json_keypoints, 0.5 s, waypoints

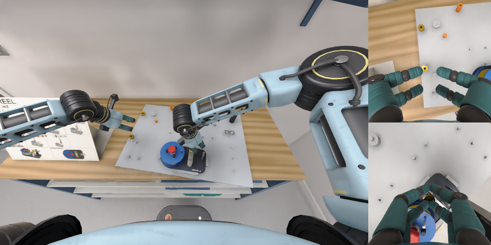R 388 -45 95, 14 -21 -97, -83 -56 1, 0, tips 19 -6 130, 19 7 130, -19 5 129, -19 -8 129. L 463 265 145, 41 -11 -90, -25 -97 0, 21, tips 19 18 109, 19 -18 109, -19 -19 109, -19 19 109. Base. Head 0 52. Camera 128 2 581, 62 0 -78, 0 -100 0
{"right": {"points": [371.1, -19.5, 211.2, 395.8, -39.4, 95.1, 379.2, -50.6, 95.2], "thumb": [18.6, -6.1, 130.2], "index": [18.6, 7.1, 130.3], "middle": [-18.6, 5.0, 129.3], "ring": [-18.6, -7.7, 129.2]}, "left": {"points": [413.6, 278.5, 253.4, 458.2, 245.9, 145.0, 468.5, 285.1, 145.0], "thumb": [18.5, 18.2, 108.9], "index": [18.6, -18.5, 109.2], "middle": [-18.6, -19.0, 108.9], "ring": [-18.6, 18.6, 109.0]}, "base": [0.0, 0.0, 0.000], "head": [0.001, 0.899]}

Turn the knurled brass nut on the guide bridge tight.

{"right": {"points": [391.0, -19.6, 206.3, 379.2, -50.6, 90.6, 363.4, -38.3, 90.6], "thumb": [18.6, -4.7, 129.7], "index": [18.6, 3.3, 128.9], "middle": [-18.6, 2.0, 128.6], "ring": [-18.6, -6.7, 129.2]}, "left": {"points": [413.9, 278.5, 253.3, 458.4, 245.8, 144.8, 468.8, 285.0, 144.8], "index": [18.6, -18.6, 108.6], "middle": [-18.6, -19.0, 108.8], "ring": [-18.6, 18.5, 109.1]}, "base": [0.0, 0.1, 0.000]}
